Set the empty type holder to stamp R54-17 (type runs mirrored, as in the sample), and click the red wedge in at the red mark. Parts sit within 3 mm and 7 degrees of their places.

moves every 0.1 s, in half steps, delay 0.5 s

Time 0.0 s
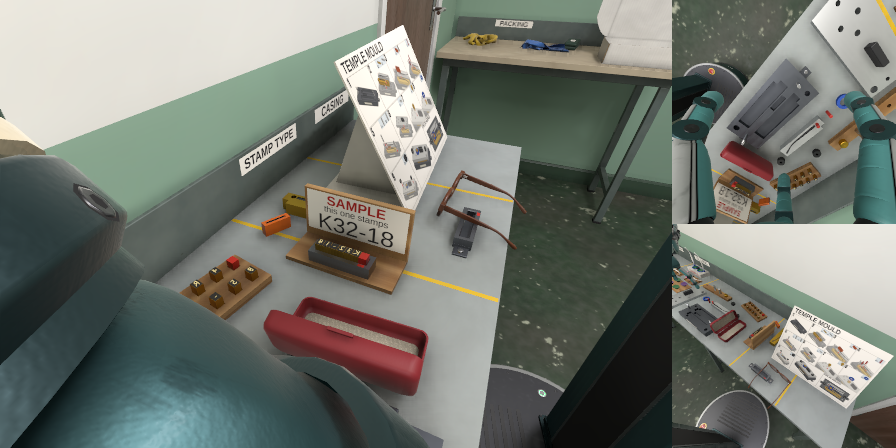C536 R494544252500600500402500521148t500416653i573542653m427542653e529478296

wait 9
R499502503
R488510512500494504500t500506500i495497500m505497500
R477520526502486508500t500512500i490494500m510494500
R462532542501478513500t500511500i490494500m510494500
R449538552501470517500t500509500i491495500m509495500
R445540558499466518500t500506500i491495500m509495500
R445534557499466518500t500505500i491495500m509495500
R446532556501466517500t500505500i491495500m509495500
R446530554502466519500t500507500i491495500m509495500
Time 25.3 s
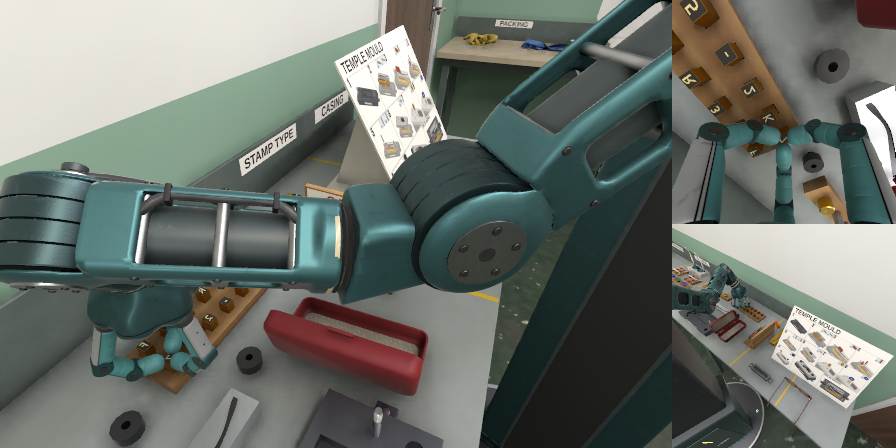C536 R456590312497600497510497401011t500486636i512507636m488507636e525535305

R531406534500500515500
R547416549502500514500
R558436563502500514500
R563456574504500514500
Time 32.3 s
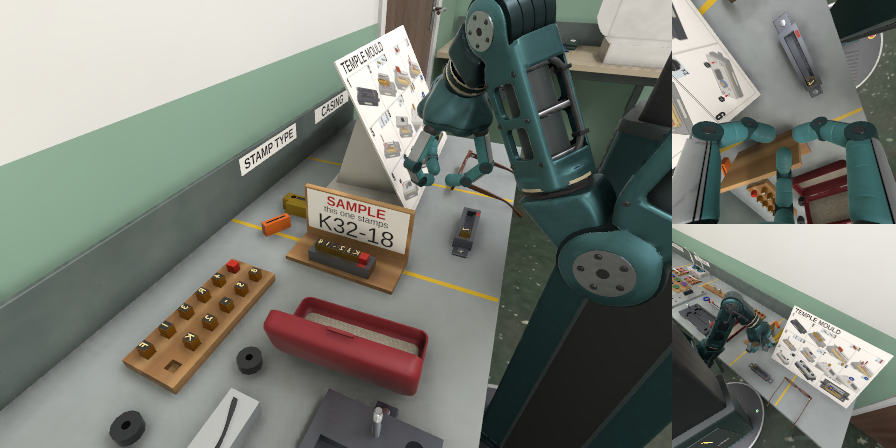C536 R536564372494600504507505400022t500481637i517510636m483510636e572559325

R396500460
R396500456497500503500
R399500452496500502500
R401500449496500500500
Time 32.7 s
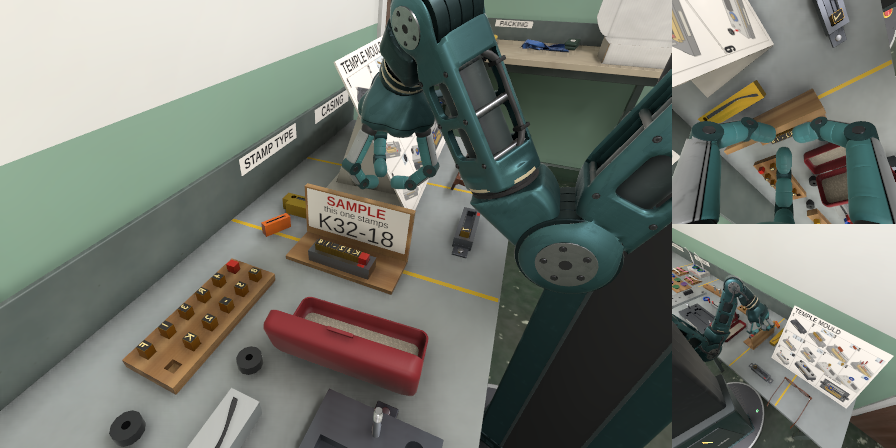C536 R514563365492600506507506400022t500481637i517510636m483510636e560556326

R403500443496498495500
R405498438495498494500
R406498435493500490500
R412504433495500489500
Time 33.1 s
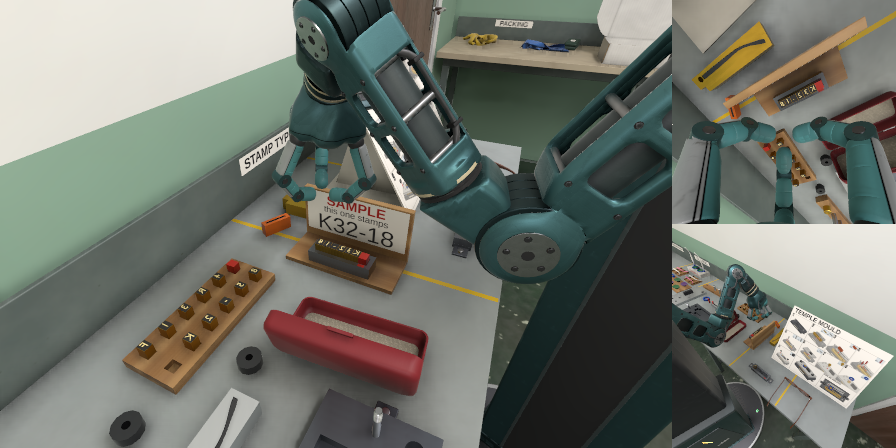C536 R495563357491600505507505400022t500481637i517510636m483510636e550552325

R415512431496500491500
R421526429497500495500
R426540431
R443564443497500499500
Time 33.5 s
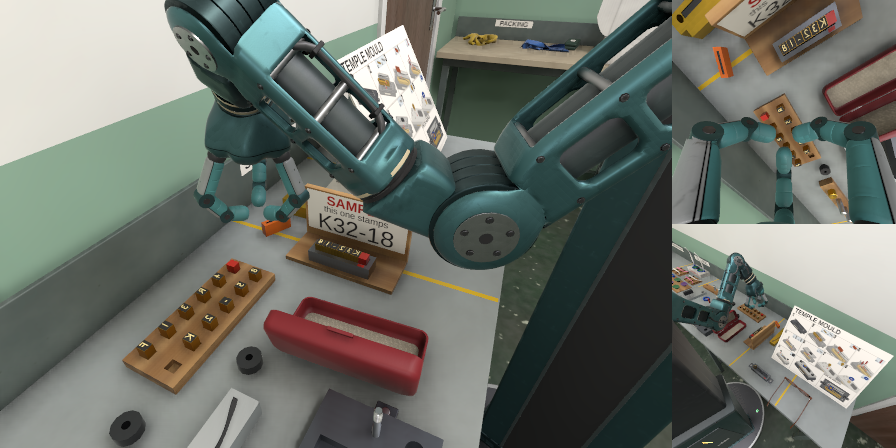C536 R473563344497600501507501400022t500481637i517510636m483510636e531541320

R458578458
R478576477
R491558491
R499536498
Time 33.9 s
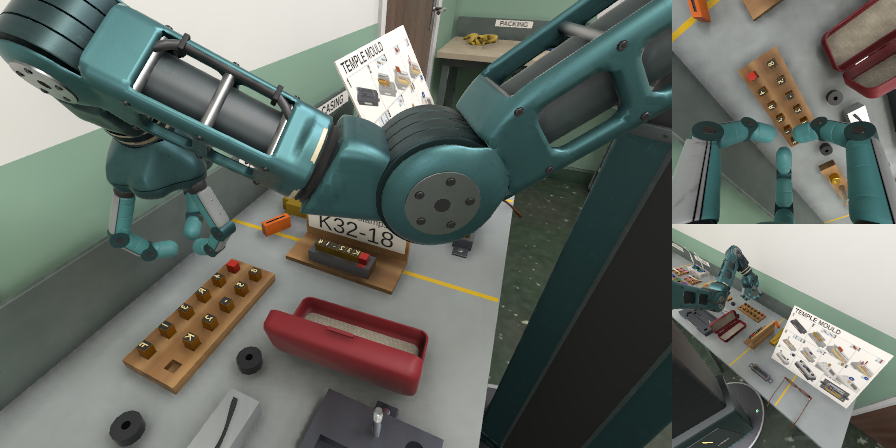C536 R456568330503600499507499400022t500481637i517510636m483510636e519529313

R500518500
hold
R500504500
hold
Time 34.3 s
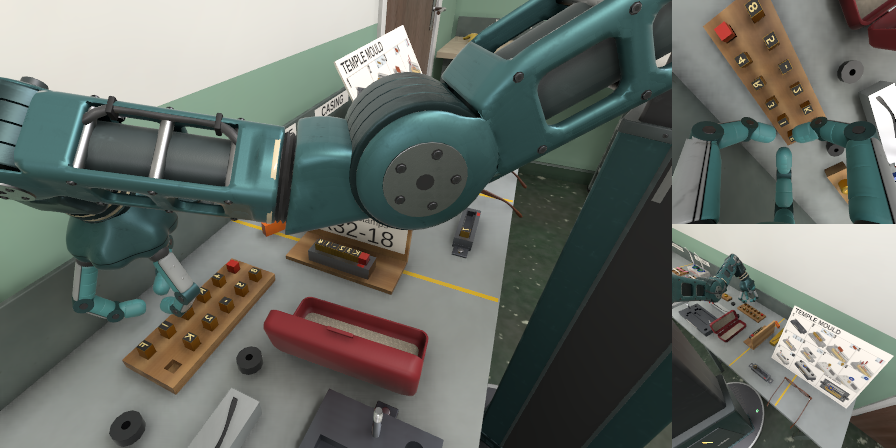C536 R450582324503600498507498400022t500481637i517510636m483510636e516524311

hold
hold
R501512502
R503522501
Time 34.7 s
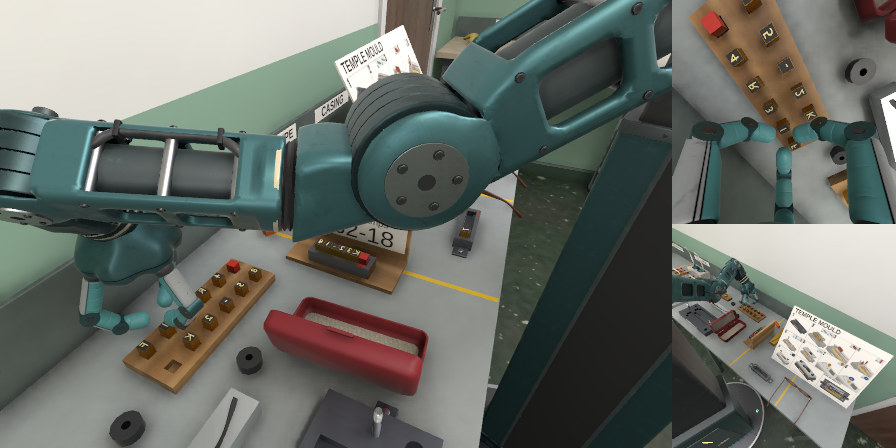C536 R450584323503600498507498400022t500481637i517510636m483510636e516525311

R503526501
R500522500t500504500i498499500m502499500
Rt500506500i496498500m504498500
Rm504498500
Rt500503500i496498500m504498500
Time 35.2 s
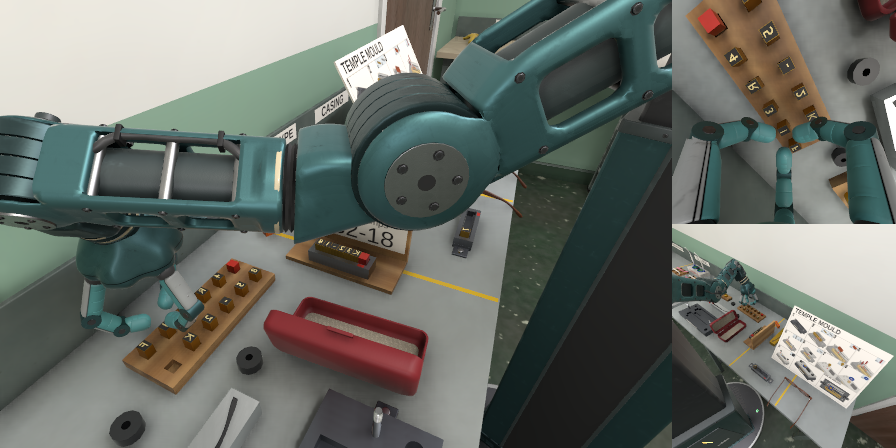C536 R450587324503600498507498400022t500481637i517510636m483510636e516525311

R500500500t500501498i497499498m503498498
Rt500503498i496498497m504498497
Rm504498497
Ri497498498
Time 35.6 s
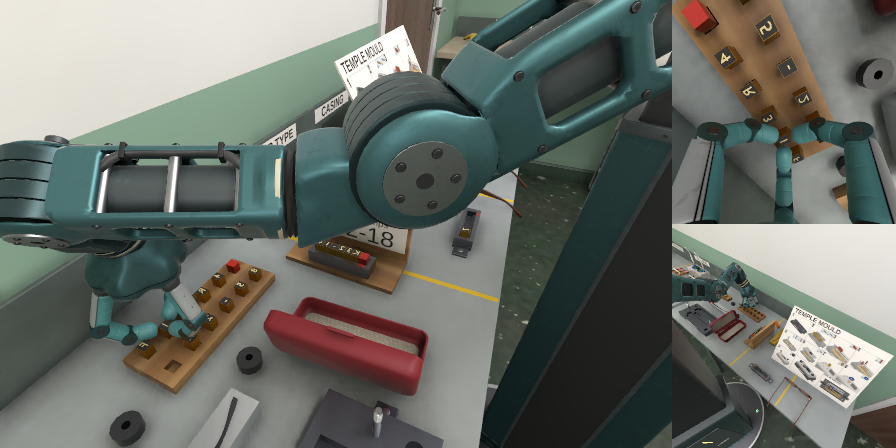C536 R450590324503600498507498400015t500486637i514508636m486508636e516524311

R500494500t500504498i496498498m505497497
R500486500i495497497
R502470499t500505497m506496496
R503452501i494496496
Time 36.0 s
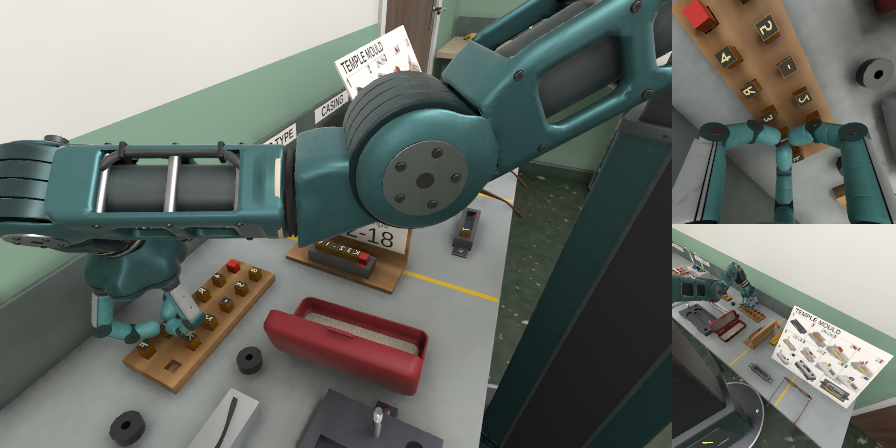C536 R450590324503600498507498400011t500487636i512507635m488507636e516524311

R510428507502500504500t500506496i493496495m508496495
R517410514502500508500
R536408525501500513500
R553416537502500514500t500507496i492495495m508495494
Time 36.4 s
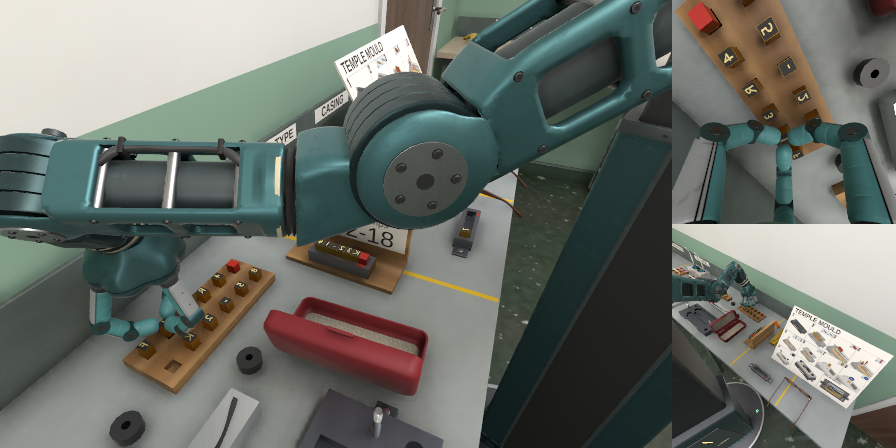C536 R450587324503600498507498400011t500487636i512507635m488507636e516525311

R570436551502500514500t500507495i492495494m509495493
R579454560504500514500
R584474567505500511500m509495494
R585488569506500508500i493495494m508495494
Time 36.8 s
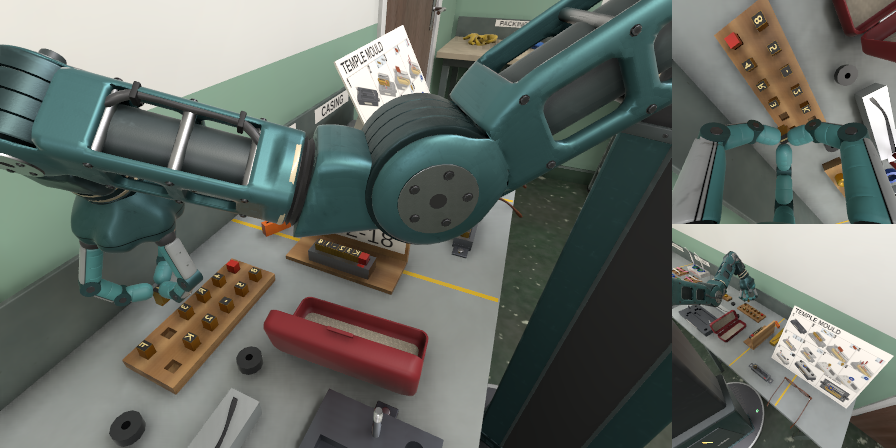C536 R454570326497600499507499400011t500487636i512507635m488507636e520530312

R586498571506500504500t500506496
R586500571505502502500i493496495m507495495
R587500570504502498500
R588500567505500496500
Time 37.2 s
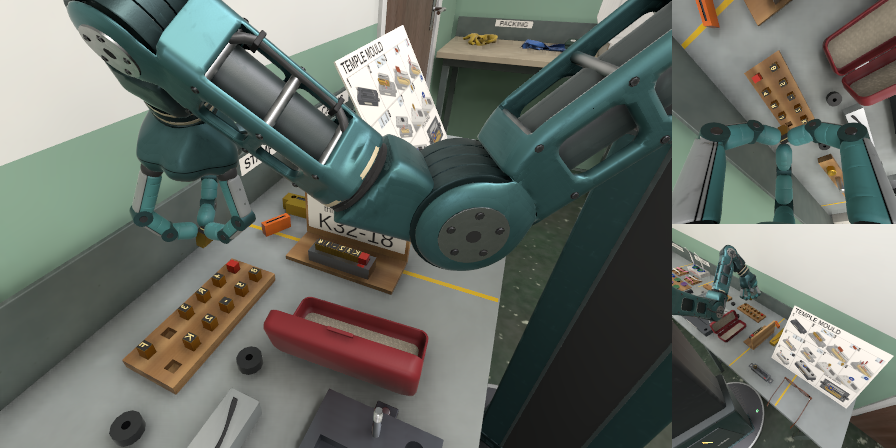C536 R467560336487599501507502400011t500487636i512507636m488507636e528539315

R589500563505500496500
R590500560504500494500t500504498i496497497m505497497
R592500556503500492500i496497497
R596500555503502492500i496497497m504497497
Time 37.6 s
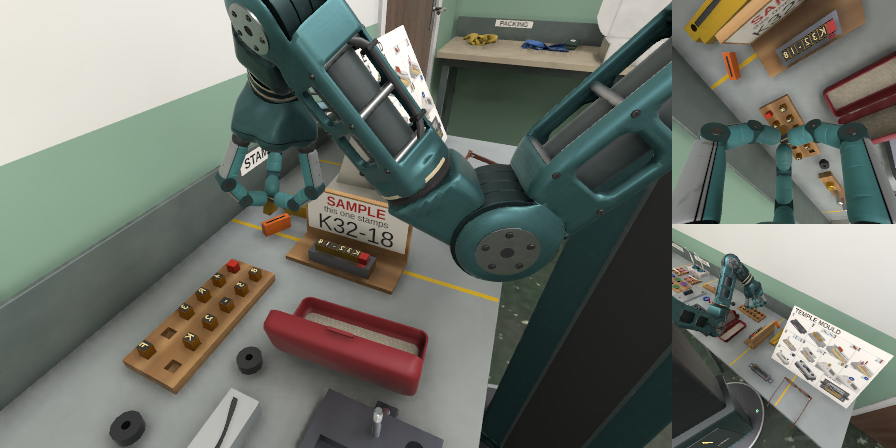C536 R487559352484599505506506400011t500487636i512507635m488507636e544549323

R598500549503502492500i496497497
R600500544503500492500t500503497i497497497
R602502539501500493500i497497497
R603504536501500493500m503498497
